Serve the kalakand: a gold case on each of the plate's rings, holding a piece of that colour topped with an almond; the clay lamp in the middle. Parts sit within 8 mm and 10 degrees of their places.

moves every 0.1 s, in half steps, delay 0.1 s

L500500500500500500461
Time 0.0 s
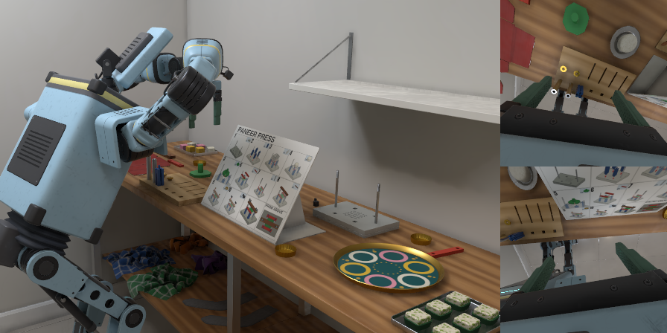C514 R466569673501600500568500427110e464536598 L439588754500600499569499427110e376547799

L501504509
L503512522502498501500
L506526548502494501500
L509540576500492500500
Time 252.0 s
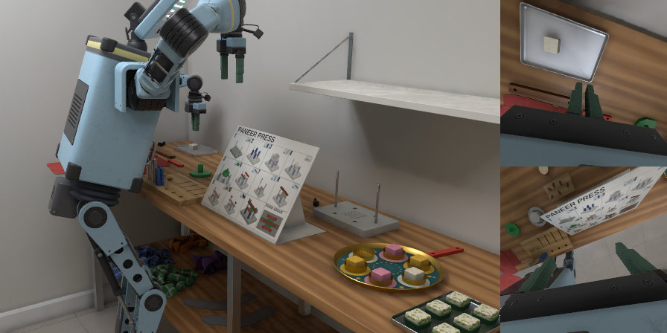C514 R487537678501600500542500409110e459501608 L438616874500600500563500423000e362551864

hold
L498508514500500500540
L493516534500500500540
L489530561500498500540
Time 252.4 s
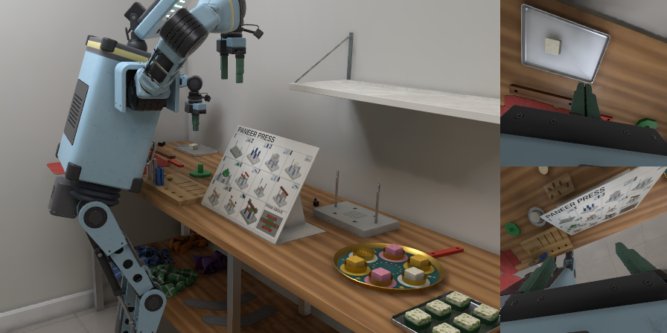C514 R487537678501600500542500409110e459501608 L437619879500600500563500423023e362551864

L486544584500498500528
L484554589
L484558583
L491552556501500498500
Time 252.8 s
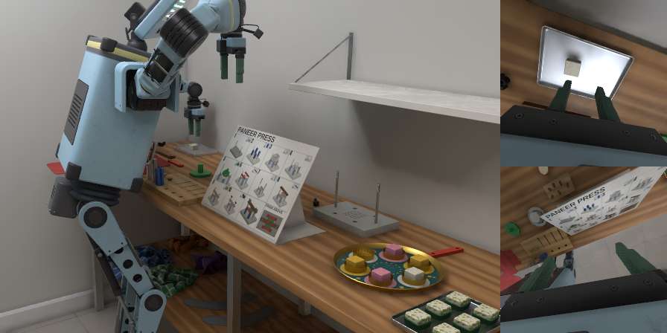C514 R487537678501600500542500409110e459501608 L434629896499600500564500423044e366555864

L496538526
L499520508
hold
hold
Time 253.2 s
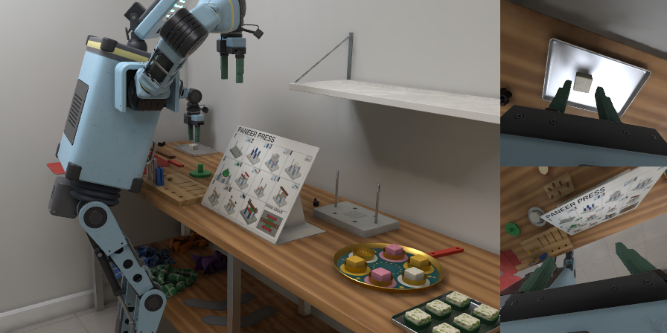C514 R487537678501600500542500409110e459501608 L433634899500600500564500423044e368557864

L497510501
L496520501
L496526499500502500500
L500526500
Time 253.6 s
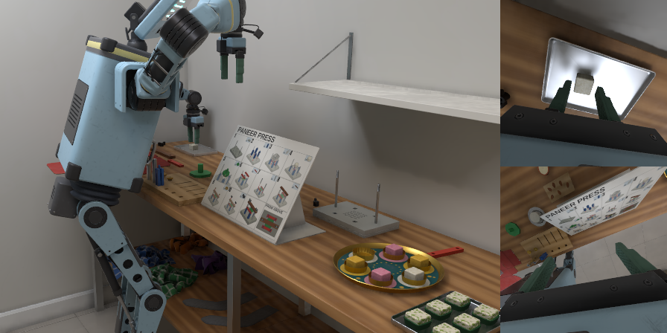C514 R487537678501600500542500409110e459501608 L432639900500600500563500423044e368558864

L500522500
L500514500
L500508500
L500504500500500500497
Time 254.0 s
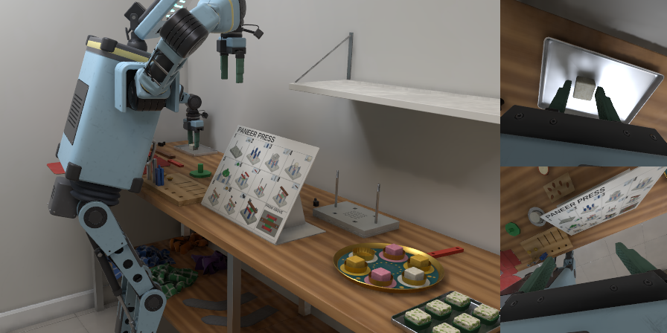C514 R487537678501600500542500409110e459501608 L432642900500600500563500422044e369559864

L500502500
L500500500499500502496
hold
L500500500500500500497
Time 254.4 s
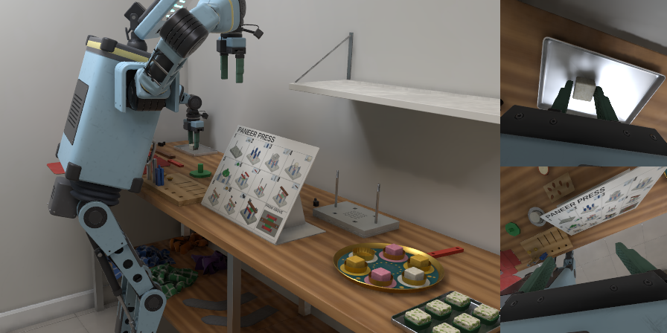C514 R487537678501600500542500409110e459501608 L432642899499600500563500422036e370559864

hold
L500500500500500500497
hold
L500498500
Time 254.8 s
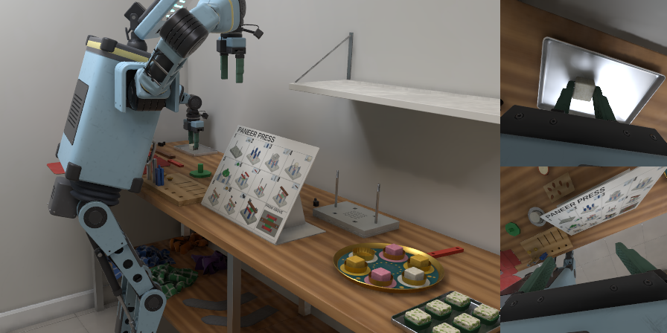C514 R487537678501600500542500409110e459501608 L432642899500600500563500422034e370559864

L500484500e496486501
L501464496
L507438477
L514422450500502500500
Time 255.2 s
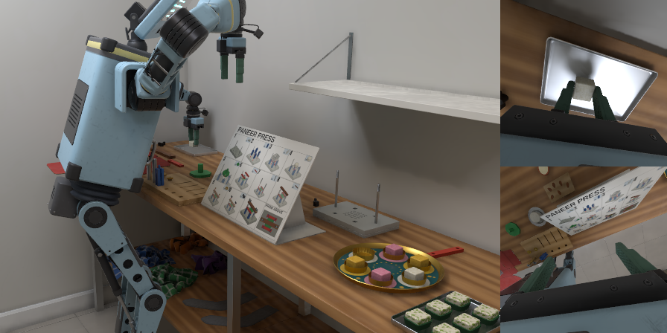C514 R487537678501600500542500409110e459501608 L433634897500600500563500422033e367556864

L521424421500504500500
L527438397500506500500
L526448386500506500500
L523452383499506502500
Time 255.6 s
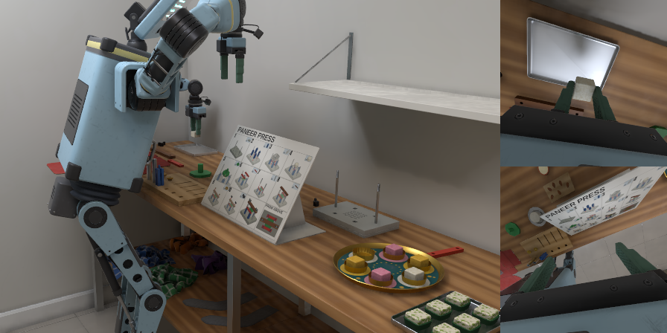C514 R487537678501600500542500409110e459501608 L439618873500600501560500420033e363552864

L517452382499506502500e510484501
L511454382498506499500
L502454381498508499500
L495454379499508502500
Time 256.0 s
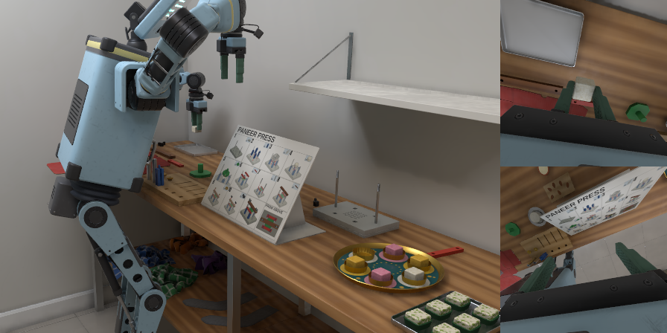C514 R487537678501600500542500409110e459501608 L441609851500600500556500417033e365549865

L490454381499506502500
L485454382498506499500
L480456386498506499500e538482500
L478462397499506502500e544478499
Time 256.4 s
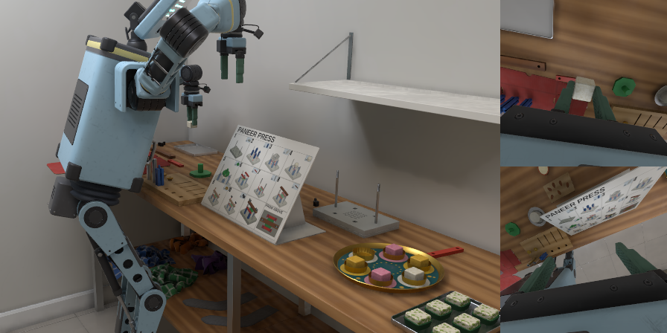C514 R487537678501600500542500409110e459501608 L438599825501600501552500415033e372547865

L482472425
L489482455497502501500
L497494478
hold
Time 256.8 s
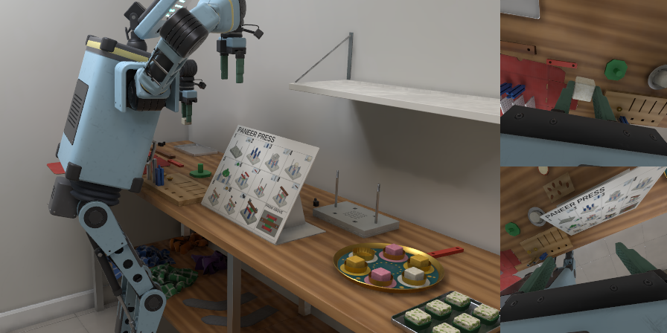C514 R487537678501600500542500409110e459501608 L436595813500600500551500414033e378544864

hold
hold
L500500500
hold
hold
L501500498
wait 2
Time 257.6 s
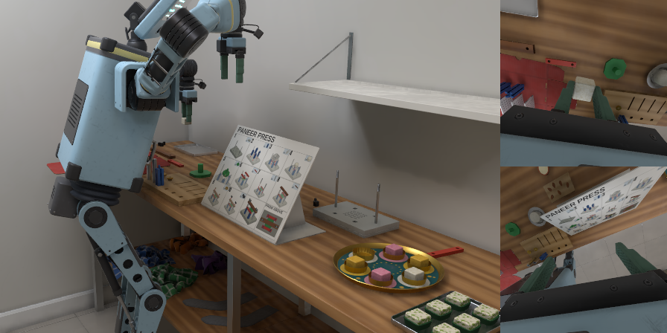C514 R487537678501600500542500409110e458501608 L436595813500600500551500414033e378544864

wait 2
B500499500
B499497500
B499495501
B499493501
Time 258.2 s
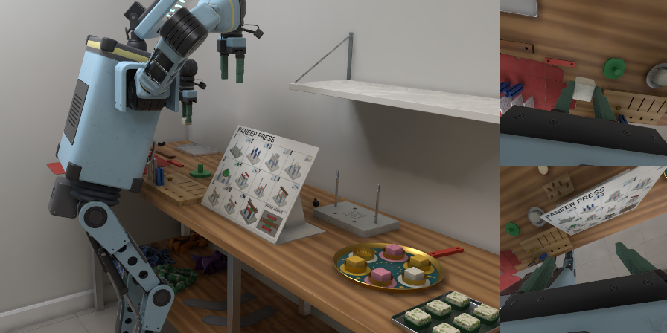C514 R488537677501600500542500409110e459501607 L436595812500600500551500414033e379544863

B499492501
B498491502
B498489502
B498488502
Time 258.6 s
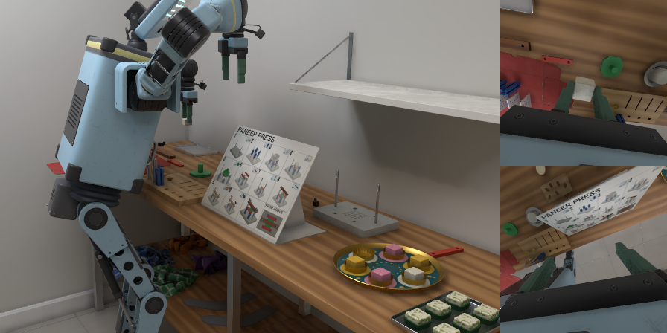C514 R489537673501600500542500409110e461501603 L437595808500600500551500414033e379545859

B498486502
B497485502
B497483502
B497482503
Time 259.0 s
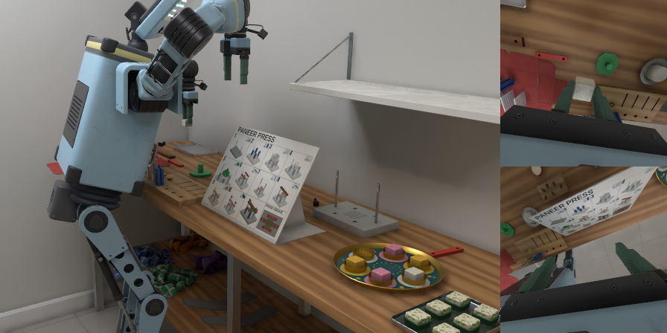C514 R491537667501600500543500410110e463501597 L438595802500600500552500414033e380545852

B497481503
B496479503
B496477504
B496476504
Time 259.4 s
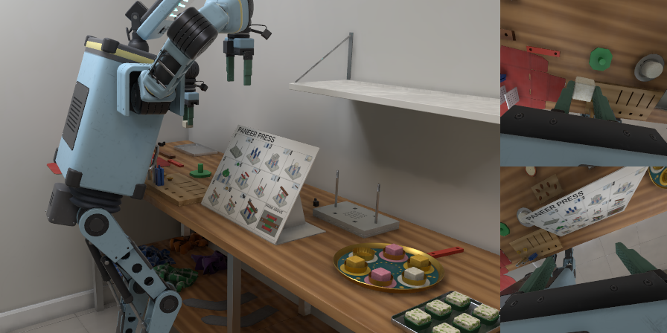C514 R494537658501600500544500410110e467501589 L440595792500600500553500415033e381544843

B496476504
B495474504
B495473504
B495472504
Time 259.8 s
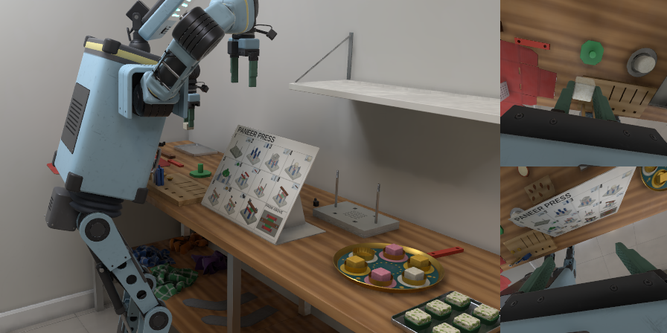C514 R498537648501600500545500411110e471501579 L442595781500600500554500416033e382545832

B495471504
B495469505
B495468505
B495468505
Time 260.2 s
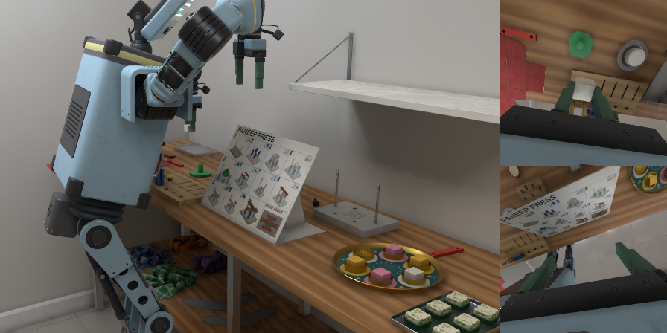C514 R502537638501600500546500411110e477501567 L444595770500600500555500416033e384544819

B494467505
B494466505
B494464505
B494464506
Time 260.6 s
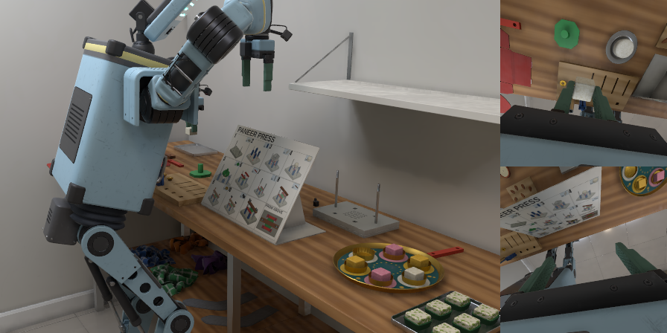C514 R508537623501600500548500412110e483501553 L448595755500600500556500417033e387544804

B494464506
B493463506
B493462505
B493462506
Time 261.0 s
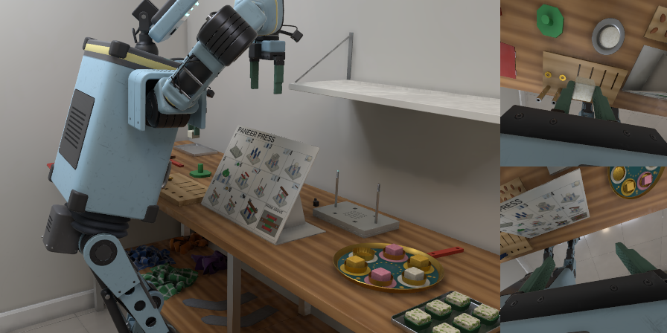C514 R514537609501600500549500413110e491501539 L452595739500600500558500418033e390545788

B494461506
B494461506
B493460506
B493460506
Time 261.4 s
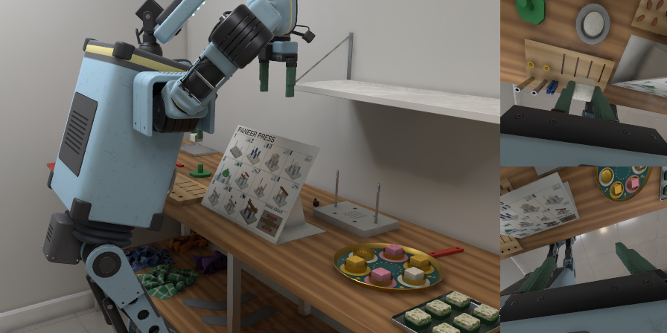C514 R521537596501600500551500414110e499501524 L456595726500600500559500419033e393544771

B493460506
B493459506
B493459506
B493460506
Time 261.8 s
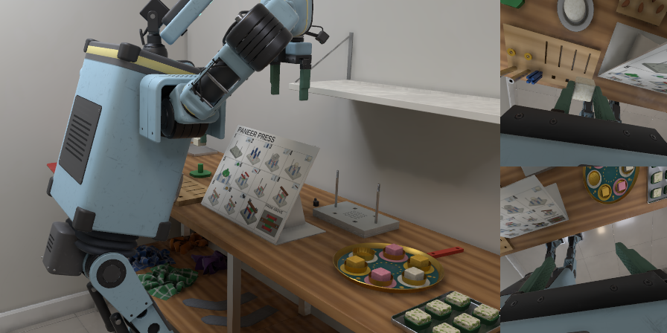C514 R528537581501600500552500415110e507501508 L460595709500600500560500420033e397544753

B493459507
B493459507
B493460506
B493460506
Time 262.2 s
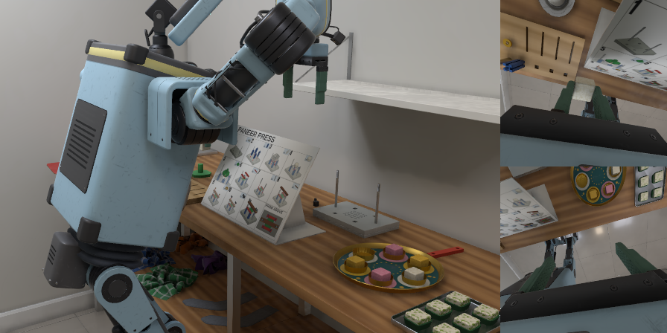C514 R535537566501600500554500416110e516501493 L465594693500600500562500422033e401544736

B493460506
B493460506
B494461506
B494461506
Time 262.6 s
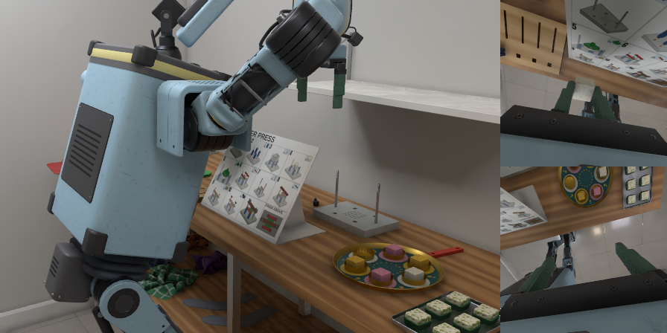C514 R544537550501600500556500417110e525501478 L471594675500600500564500423033e406544719

B493462506
B493462506
B494463505
B494464505
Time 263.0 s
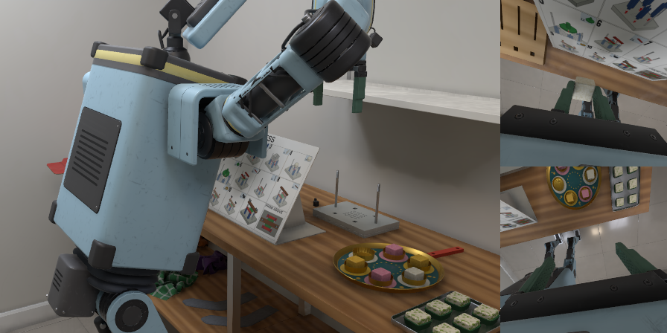C514 R551537536501600500557500418110e534501464 L476594660500600500565500424033e410544703

B494464506
B494465506
B494466505
B494467505
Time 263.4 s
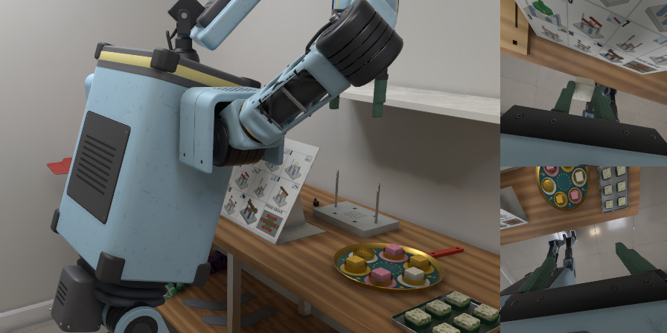C514 R557537526501600500558500419110e542501452 L481595648500600500566500425033e414544688

B494468505
B495468505
B495469505
B495470504
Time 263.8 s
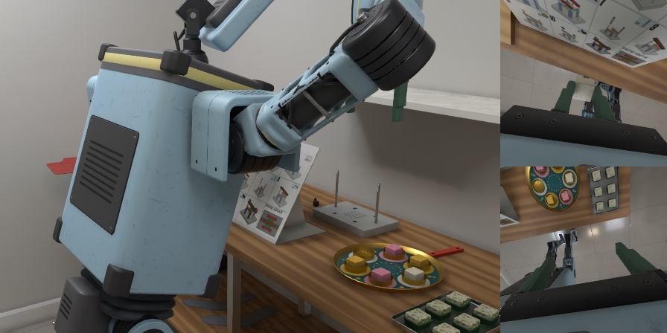C514 R564537514501600500560500420110e550501440 L486595636500600500567500426033e419544674

B495472504
B495473504
B495474504
B496475504
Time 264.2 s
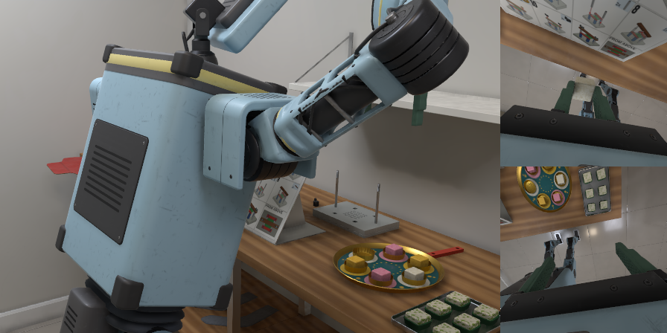C514 R570537505501600500561500420110e557501430 L490595625500600500568500427033e423544663

B496476504
B496478503
B496479503
B497481503
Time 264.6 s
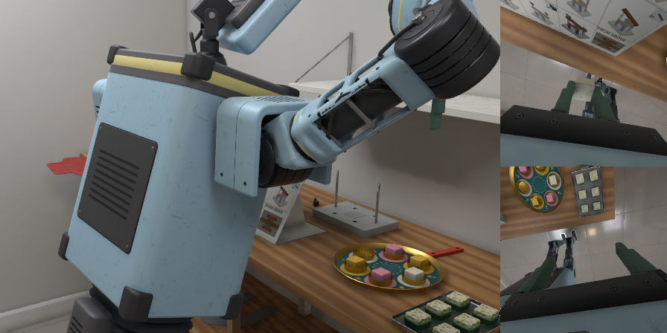C514 R575537496501600500562500421110e563501422 L494595616500600500569500428033e426544653

B497482503
B497483503
B497485502
B498486502
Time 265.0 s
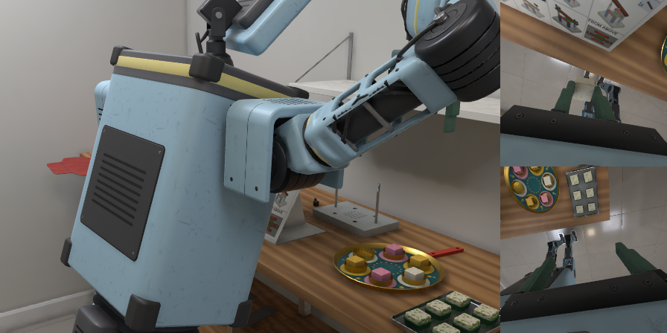C514 R578538491501600500562500422110e567501416 L496595610500600500570500428033e428544646

B498488502
B498489502
B498491501
B499492501
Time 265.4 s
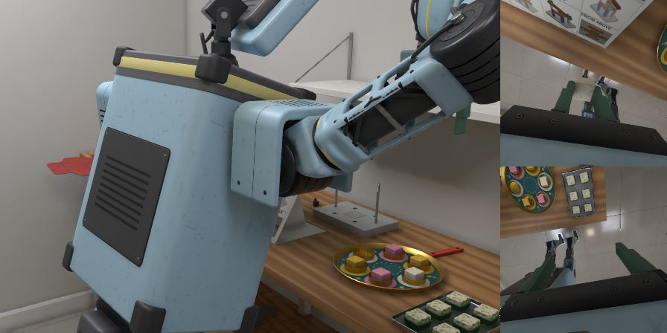C514 R581537487501600500562500422110e570501413 L498595606500600500570500429033e430544642

B499494501
B499496501
B500497501
hold
